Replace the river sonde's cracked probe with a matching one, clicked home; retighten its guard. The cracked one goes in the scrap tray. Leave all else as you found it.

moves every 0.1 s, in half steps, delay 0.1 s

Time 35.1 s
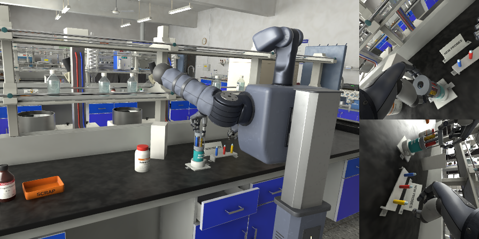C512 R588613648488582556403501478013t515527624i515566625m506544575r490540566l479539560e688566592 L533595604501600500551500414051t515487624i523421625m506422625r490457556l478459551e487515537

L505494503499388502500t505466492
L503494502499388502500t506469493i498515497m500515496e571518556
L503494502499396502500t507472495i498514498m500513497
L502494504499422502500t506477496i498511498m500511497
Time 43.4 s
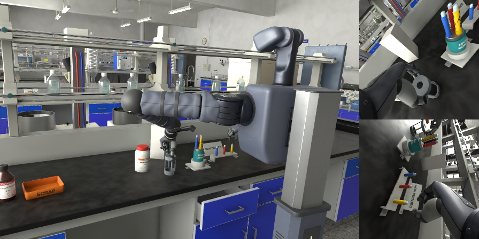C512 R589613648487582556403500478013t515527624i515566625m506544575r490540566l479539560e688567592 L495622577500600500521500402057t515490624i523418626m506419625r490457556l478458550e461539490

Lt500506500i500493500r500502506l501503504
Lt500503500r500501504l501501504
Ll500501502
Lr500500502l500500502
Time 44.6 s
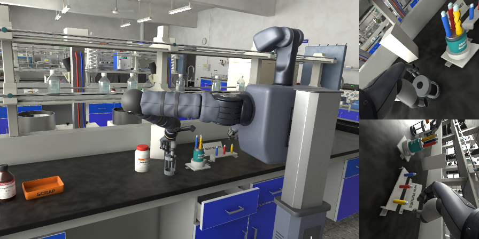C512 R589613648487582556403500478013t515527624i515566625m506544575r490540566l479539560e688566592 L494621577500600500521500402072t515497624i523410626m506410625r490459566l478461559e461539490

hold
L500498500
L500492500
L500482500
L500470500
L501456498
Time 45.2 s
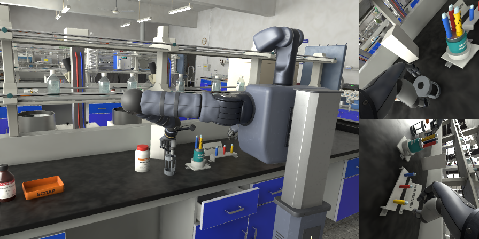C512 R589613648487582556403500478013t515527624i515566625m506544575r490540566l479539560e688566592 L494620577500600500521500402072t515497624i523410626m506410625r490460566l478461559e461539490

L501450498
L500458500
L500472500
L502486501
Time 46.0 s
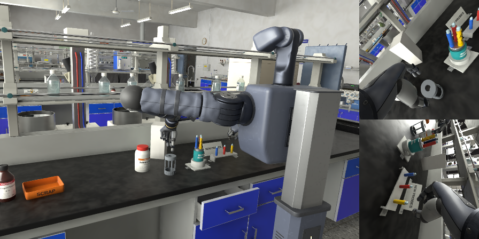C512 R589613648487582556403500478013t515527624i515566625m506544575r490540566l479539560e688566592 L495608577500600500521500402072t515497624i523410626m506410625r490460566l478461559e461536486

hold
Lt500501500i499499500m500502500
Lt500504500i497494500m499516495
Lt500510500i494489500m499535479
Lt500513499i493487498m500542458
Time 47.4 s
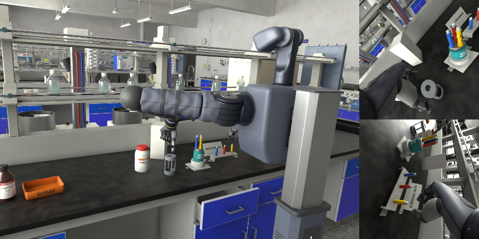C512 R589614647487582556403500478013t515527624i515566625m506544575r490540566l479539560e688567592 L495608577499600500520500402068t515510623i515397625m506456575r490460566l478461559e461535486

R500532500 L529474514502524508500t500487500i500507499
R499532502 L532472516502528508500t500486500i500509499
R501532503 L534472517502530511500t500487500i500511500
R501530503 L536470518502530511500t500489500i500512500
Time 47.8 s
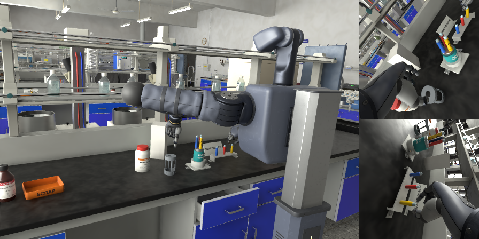C512 R589621647487582556403500478013t515527624i515566625m506544575r490540566l479539560e687570591 L501603580493600502503502400041t515489624i515411625m506456575r490460566l478461559e461532490

R499526502 L539470521504532512500t500491500i500512500
R500516500 L539472521503534514500t500492500i500512500
Rt500504500i500496500 L538476518503534514500t500503500i500503500
Rt500505500i500495500 L538480518506532513500t501497499i501506499m500500498r500500499l501500499e509478527
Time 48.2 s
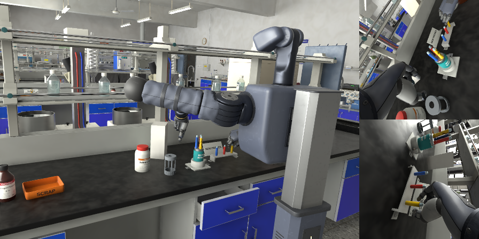C512 R589627648487582556403500478013t515527624i515566625m506544575r490540566l479539560e686572591 L508597584485599507478504402020t515477624i515426625m506456575r490460566l478461559e462528496

Rt500505500i500495500 L538484518508532513500t500499500i500504500m500500499r500500501l501500500e510480528
Rt500504500i500495500 L540486519507532514500i500505500r500500501
Rt500504500i500495500 L540488519507532514500t500497500m500500501r500500501
Rt500504500i501495500 L538492518507532514500t500499500
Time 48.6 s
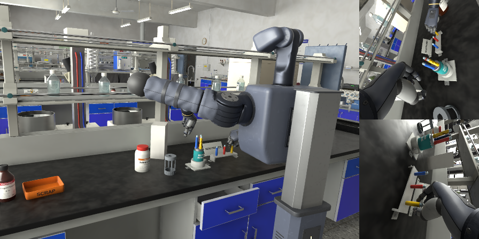C512 R589626647487582556403500478005t515532624i515561626m506544575r490540566l479539560e686572591 L517593589477596516455505411017t515476624i515432625m506457573r490460566l479461559e465524502

Rt500502499i500497499 L538494518510532514500t500494499i500506499m500500499r500500498l500500499
Rt501506498i501493497m500500498r500500498l500500499 L538496518510532514500t500501500i500501500m500500501r500500499l500501500
Rt501510497i502489496m500500497r500500497l501500497 L538496518510532514500t500496499i500505499m500500499r500500499l500500499
Rt501511496 L537498520512532515500t500501501i500498501m500500501r500500501l500500501
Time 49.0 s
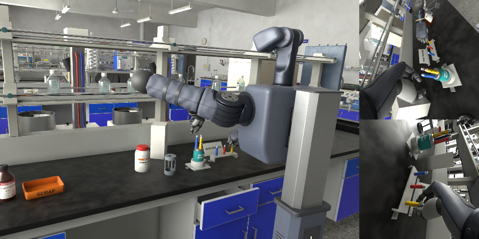C512 R589626647487582556403500478003t515533624i516558626m506544574r490540566l479539559e686572591 L525591593473592529435504425011t515472624i516436625m506457573r490460565l479461559e467522509

Rt501512497m500500497r500500497l501501497 L538500518514532516500t500498500i500503499r500499500l500499500
R500500500i501489497m500500497r500500497l501500498 L537502517512530515500t500501501i500498501r500500501l500500501
Ri502489496m500500497l500500498 L533506515510526514500i499498500e511492526
Rt501510497m500500497r500500497l500500498 L523520512508518510500
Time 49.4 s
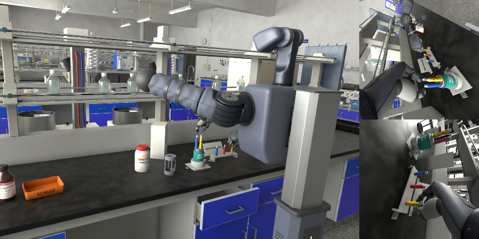C512 R589626648487582556403500478002t515534624i516558626m506544570r490540562l479540556e686572591 L533591597471585544418502442010t515472624i516436625m506457574r490459566l479461559e470521515

L510534511504510505500
Rm500500497r500501497l500501498 L500542507502504501500
L497542505
Rm500500497r500501498l500501498 L497540505
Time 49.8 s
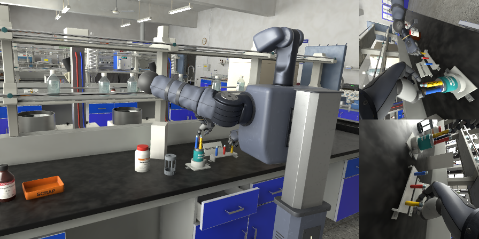C512 R589626648487582556403500478002t515534624i517558625m506544567r490540559l479540553e686572591 L536597600471582549413499450012t515473625i515434625m506457574r490460566l479461560e471525520

L498534503
Rm500500497r499501499 L499520502
hold
hold
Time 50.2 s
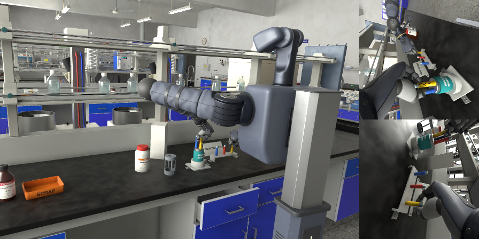C512 R589626648487582556403500478002t515534624i517558625m506544564r490541557l478541552e686572591 L536604601471582549413500450012t515473625i515434625m506457574r490460566l479461560e471531521

Rm500501499r500502499l500501499
Lt500495500i500504500
Lt500494500i501505500
Lt500494500i501505500
Lt500495500i501505500
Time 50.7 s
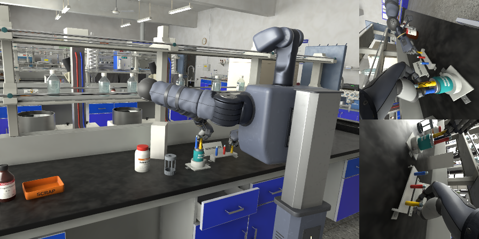C512 R589626648487582556403500478003t515534624i517558625m506545562r490543556l478542551e686572591 L535604601471582549413500450008t515469625i515436625m506457574r490460566l479461560e470531521

Lt500495500i500505500
Rt502511496 Lt500500499i500505500
Lt500495498i500504498r500500499
Lt501487495i502512495m500500498r500500497l500500498
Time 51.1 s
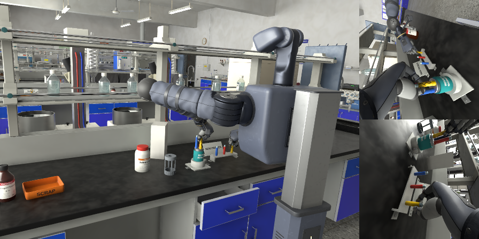C512 R589626648487582556403500478003t515534624i517558625m506545562r490543556l478542551e686572591 L535604601471582550413500450003t515466625i516440626m506457574r490460566l479461560e470531521

Lt502478492i503518492m500500497l501500497
Lt502477492i503519492m500500497r500500497
Lt502479492m500500497r500500497l501499497
L503496499m500500497r500500497
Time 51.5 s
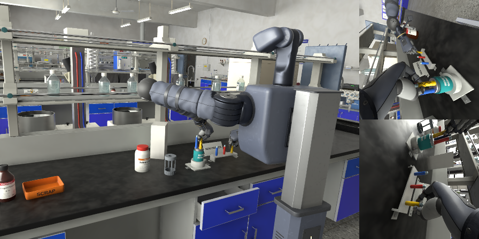C512 R589626648487582556403500478003t516534624i517558625m506545562r490543556l478542551e686572591 L535604601471582549413500450000t515465624i516442625m506456572r490460563l479461557e470531521

L503494499i504519492m500500497r500500497l500500498
L500492500m500500497r500500497l500500498
L501488498
L501486498i501520492m500500497r500499497l500499498
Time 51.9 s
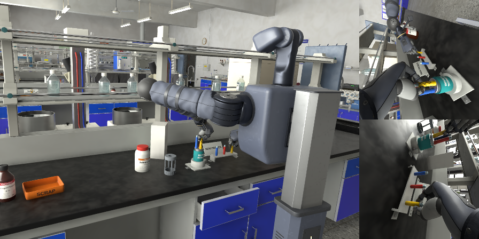C512 R589626648487582556403500478003t516534624i517558625m506545562r490543556l478542551e686572591 L535604601471582549413500450000t516464624i518442625m506456568r490460560l479460555e471530521

L501484498
L502482497m500500497l500499498
L502480497
L501486498i503520491m500499498r499499499l500499499
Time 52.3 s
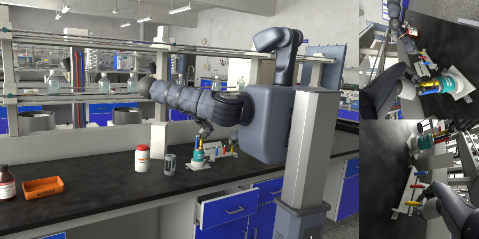C512 R589626648487582556403500478003t516534624i517558625m506545562r490543556l478542551e686572591 L536601601471582550413500450000t515464624i516441625m506456565r490459557l478459552e471529520

L500486500
L500492500
Lr500498499
hold
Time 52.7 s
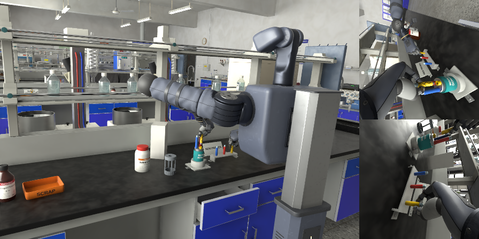C512 R589626648487582556403500478003t516534624i517558625m506545562r490543556l478542551e686572591 L536598601471582550413500450001t515464624i516442625m506455563r490459556l478458551e471526520

hold
R500484500 L494494484t502482494i503518493m500500499
R500464500t502510497 L485490464501498498500t502485495i503516494
R500442500i501490497 L468490453506488494500t502487496i503514495
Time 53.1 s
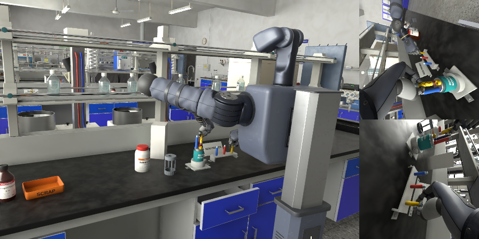C512 R589626648487582556403500477003t516534624i517558625m506545562r490543556l478542551e686572591 L535598600471582549413500450001t515464624i516442625m506455563r490457556l478458551e470526519

R499428497 L451494454511478490500t502488496i502513495e466536421
R493422493 L442498460513472487500i501512496e471544417
R485426483500498500500t501509498 L441502469514470485500t501489497i501511496e477546418
R468438465500494500500 L442504472513468484500
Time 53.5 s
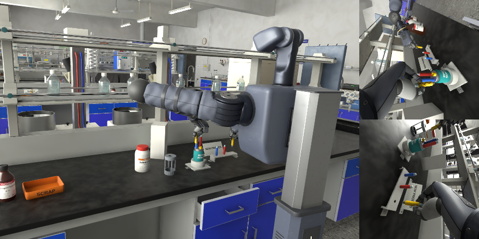C512 R588611647487582556403500478003t517534624i516558626m506545562r490543556l478542551e688566592 L526596591470580551421509439001t515465624i516441625m506455562r490457556l478458551e463532503

R454452446499490502500 L442502472514468485500t501490497i502510496
R441470433500488500500 L442502472514468485500
R436484425500488500500e466502516 L440504471514468485500
R433490423500486500500e458504518 L442504472513468487500
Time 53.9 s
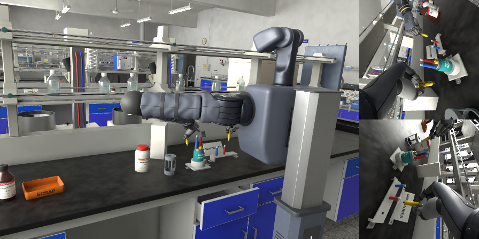C512 R579601637484582555404500471003t517534624i516558626m506545562r490543556l478542551e684565595 L513597585467579551440524424002t515465624i516441625m506455562r490457556l478458551e460541486

R434492426500486500500e453508517 L442502472513468487500
R435492424500488500500 L442502472514468485500t501490497i501510497
R433490423499488502500 L442502472514468485500
R433490423499486502500 L442502472514468485500
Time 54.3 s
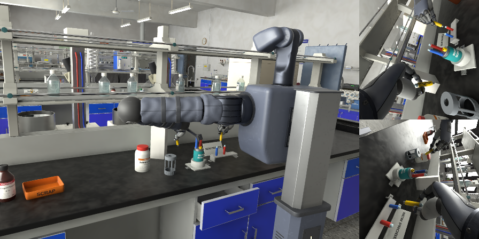C512 R564599620478582553407500462003t517534624i516558626m506545562r490543556l478542551e674566599 L500597579463578551463538415001t515465624i516441625m506455562r490457556l478458551e461545472

R434492426500486500500t500509497 L442502472514468485500t501491497
R434494433500488500500 L439504472514468485500
R435496441500490500500 L438504471514468485500
R440502464500492500500 L436506470514468485500
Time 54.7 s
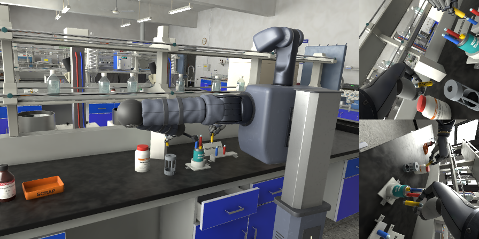C512 R549597605473582551411500454003t516534624i516558626m506545562r490543556l478542551e660569601 L487598573460577550488550414002t515465624i516441625m506455562r490457556l478458551e463545463

R448508485 L434506469513468487500
R461510501 L431508467513468487500
R472508506 L431508467514468485500
R484506506 L427510465514466485500
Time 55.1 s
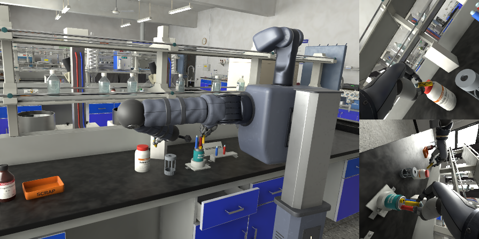C512 R538598600472582550413500451003t516534624i516558626m506545562r490543556l478542551e648570602 L472599566456576548514558420002t515465624i516441625m506455562r490457556l478458551e465544456

R492502502 L424510463514468485500
L420512462513468484500
L416512460514468485500
L415514459513468487500
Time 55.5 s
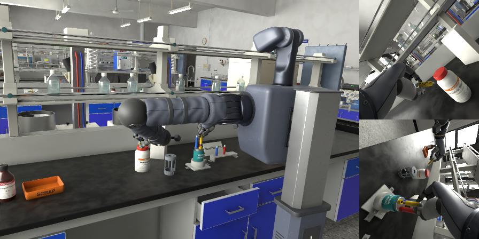C512 R535599601472582550413500450003t516534624i516558626m506545562r490543556l478542551e646571602 L455601559454577545539563433002t515465624i516441625m506455562r490457556l478458551e467542451

L413518458511468486500
L408518457514468485500
L405520455514468485500e503504492
Re502496501 L405520455513468487500
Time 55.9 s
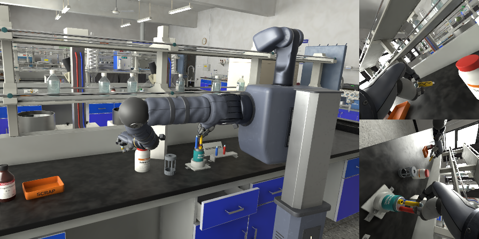C512 R535599601471582550413500451003t516534624i516558626m506545562r490543556l478542551e646571602 L436605550452577542560563451002t515465624i516441625m506455562r490457556l478458551e468541449

Re502494501 L404520457513470487500e499506502
L405520455511470486500
L405522455510472488500
L405524455510472488500
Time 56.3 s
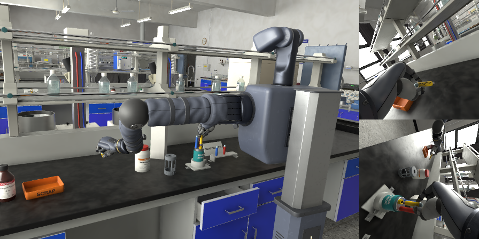C512 R535599601472582550413500451003t516534624i516558626m506545562r490543556l478542551e646570602 L415610540452579538576560473002t515465624i516441625m506455562r490457556l478458551e468542449

L405524455512474489500
R500500500 L405524455511474490500
L405524455509474489500
L407524456509476489500
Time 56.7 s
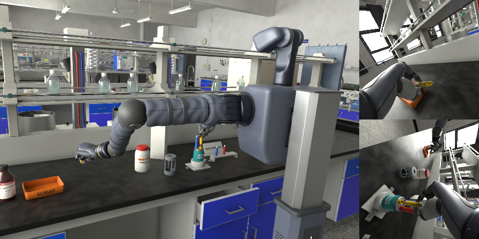C512 R535599601471582550413500451003t516534624i516558626m506545562r490543556l478542551e646570602 L394615531452580536584554493002t515465624i516441625m506455562r490457556l478458551e466543453

L408524455509476489500
L408524457509476489500
L412524459508478491500
L432520468506484494500e490516553
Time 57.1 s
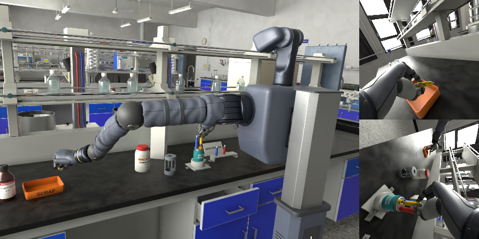C512 R535599601471582550413500451003t516534624i516558626m506545562r490543556l478542551e646570602 L373621521453582533588546512002t515465624i516441625m506455562r490457556l478458551e463547462

L455514478505490496500
Rt499509497 L478504490501494498500
hold
hold
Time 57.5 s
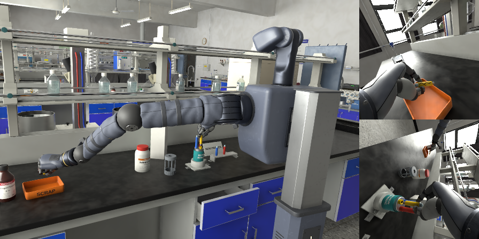C512 R535599601471582550413500451003t516534624i516558626m506545562r490543556l478542551e646570602 L362624516453582532588542522002t515465624i516441625m506455562r490457556l478458551e462550471

hold
hold
R500502500 L505510492
R498504499 L510522485
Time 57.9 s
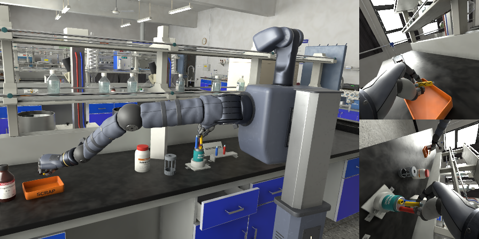C512 R535599601471582550413500451003t515534624i516558626m506545562r490543556l478542551e646570602 L362624516453582532588542522002t515465624i516441625m506455562r490457556l478458551e462550471

R498506499499500497500 L507540485
R498506499 L505552492e502534518
R499506502 L504546498e502538516
R500508500 L501532498
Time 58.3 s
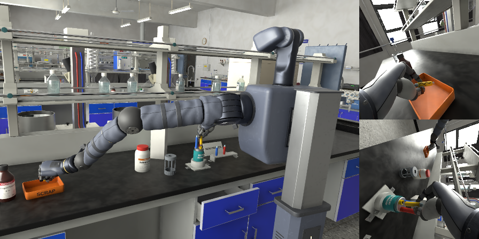C512 R535600601472582550413501450003t515534624i516558626m506545562r490543556l478542551e646570602 L364632514453582532588542522002t515465624i516441625m506455562r490457556l478458551e462554473

R503506499t502509498 L500520500
R503506499 L500514500
L502510501
hold
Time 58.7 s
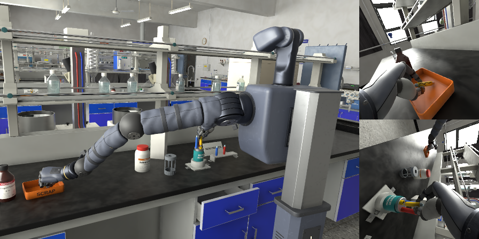C512 R535601601472582550413501450003t514534624i516558626m506545562r490543556l478542551e646571601 L364637513453582532588542522002t515465624i516441625m506455562r490457556l478458551e463559475

hold
hold
R501506503
hold
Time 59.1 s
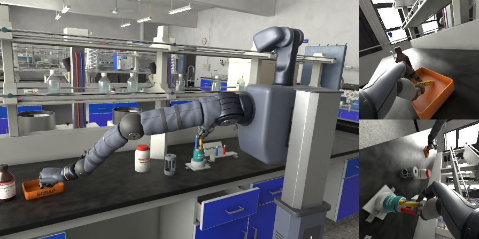C512 R535601601472582550413501450003t514534624i516558626m506545562r490543556l478542551e646571601 L364638513452582532588542522002t515465624i516441625m506455562r490457556l478458551e463559475

L499500502
L498500503
hold
hold
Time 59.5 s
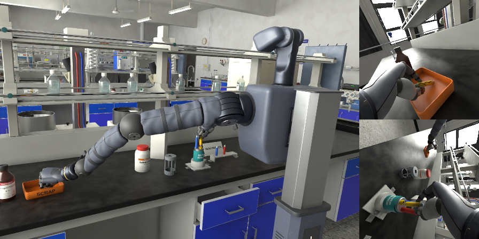C512 R535601601472582550413501450003t514534624i516558626m506545562r490543556l478542551e646571601 L364638514453582531588542522002t515465624i516441625m506455562r490457556l478458551e463559476

hold
R502504501 Lt501495499i501505499
R502500501t503509497 Lt500499500i500501500
R502498501 Lt500502500i500499500
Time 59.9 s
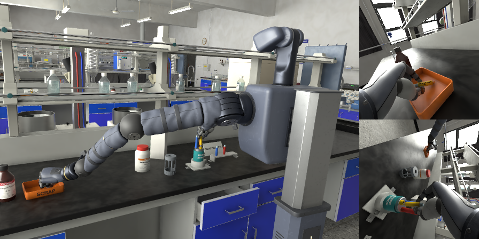C512 R535601601472582550413501450003t514534624i516558626m506545562r490543556l478542551e646571601 L364638514453582532588542522002t515465624i516441625m506455562r490457556l478458551e463559476

R499496502 L500498500t500503500i500498500
L500492500t500504500i500496500
R500496500 L501482498t500505500i499495500m500500502r500501502l500501501e500492481
L501466498m500501507r500503503l500500503
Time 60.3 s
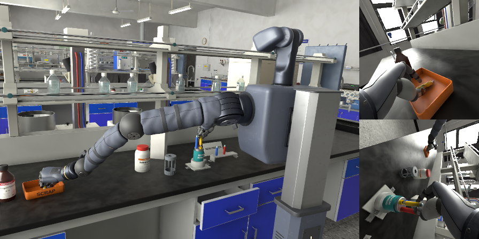C512 R535600601473582550413501451003t516534624i516558626m506545562r490543556l478542551e645570602 L364637514453582531588542522008t515469624i516438625m506455562r490457556l478458551e463559475

L501450498m500501505r500501505l500501504
L500434500m500502505r500501503
L500428500m500500505r500499505l501502505
L500440500r500501505l501502503
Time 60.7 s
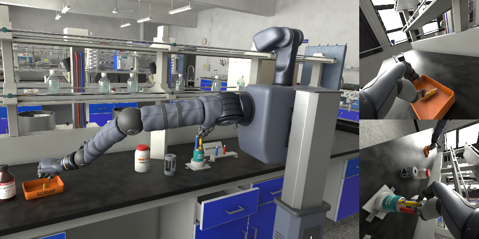C512 R535600601472582550413501451003t516534624i516558626m506545562r490543556l478542551e645570602 L364625514452582531588543522011t515472624i515434625m507457569r490459561l478459555e463553468

L502458501m500499504r500501505l501501503
L500478500r500500502
L500494500m500500502r500500501l500500501
hold
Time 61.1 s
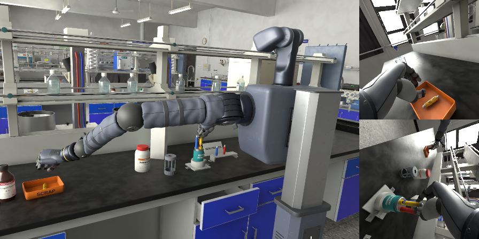C512 R535600601472582550413501451003t516534624i516558626m506545562r490543556l478542551e645570602 L364618514453582531588542522012t515472624i515434625m507457573r490460566l479461559e463548463

hold
R503500499501500503500
R504500498500500504500
R504502498
hold
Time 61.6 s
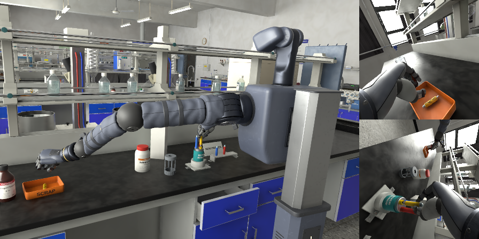C512 R535600601471582550413499451003t516534624i516558626m506545562r490543556l478542551e646571601 L364618514453582531588542522012t515472624i515434625m507457574r490460566l478461559e463548463

R500504500
R500504500
R500506500
R500506500
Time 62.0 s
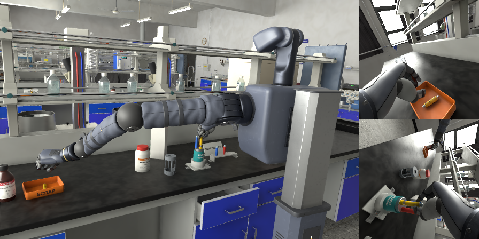C512 R535601601471582549413499451003t516534624i516558626m506545562r490543556l478542551e647572601 L364618514453582531588542522012t515472624i515434625m507457574r490460566l478461559e463548463

hold
hold
R500508500t502514495i503484493m500500501l501500501
R500512500t503522492i504477490
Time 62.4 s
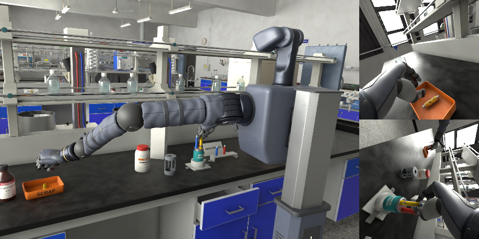C512 R535601601471582550413499450003t516534624i516558626m506545562r490543556l478542551e647572601 L364618514453582531588542522012t515472624i515434625m507457574r490460566l478461559e463548463

R502514501
R503514502i504477490
R502516504
R503518502
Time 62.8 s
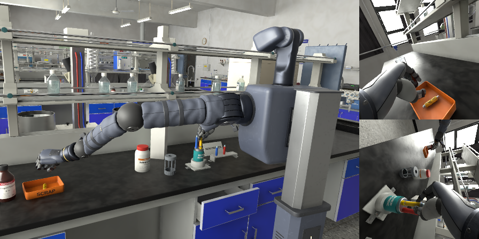C512 R535602601470581550413499450002t515535624i516558625m506545563r490543556l479542551e647572601 L364618514453582531588542522012t515472624i515434625m507457574r490460566l478461559e463548463

R503520502
R505524503
R504526505
R506526506
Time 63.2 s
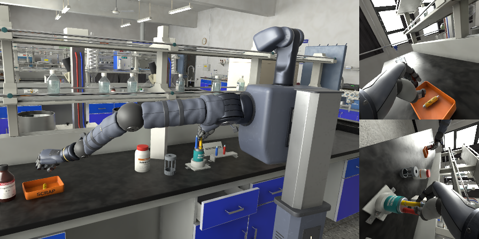C512 R535603601470581550413498450001t513535624i516558625m506545563r490543556l479542551e648573601 L364618514453582532588542522012t515472624i515434625m507457574r490460566l478461559e463548463

R504522505
R504526505
Rt506521492l500500499
R505524508t504522492
